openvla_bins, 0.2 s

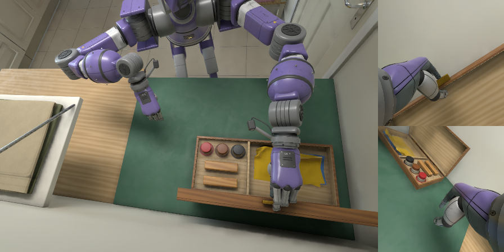R -118 -51 806, 17 34 92, 31 87 -38, 17, tips 15 24 125, 15 69 126, 7 43 74, -10 40 66. L 219 189 510, 5 88 47, 20 -47 86, 14, tips 15 -27 124, 15 -69 125, 6 -44 74, -10 -40 66. Base. Camera 838, -17 -34 -92

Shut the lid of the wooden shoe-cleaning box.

128 128 128 128 128 128 45 128 128 128 128 128 128 128 128 128 128 128 128 130 107 133 142 129 125 0 128 122 126 129 134 126 128 128 127 128 128 127 128 128 128
